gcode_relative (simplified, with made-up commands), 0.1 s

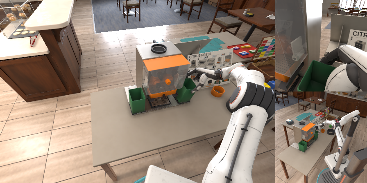R 776 65 157, -27 45 -85, 81 58 5, 105, tips 21 8 177, 33 134 180, 9 132 178, -14 61 79, -31 60 72. Base. Camera 17 183 827, 63 23 -74, 34 -94 0

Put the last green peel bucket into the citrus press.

G91 G1 X1.0 Y2.3 Z-0.5 A-0.9 B0.3 C0.0 S89.6
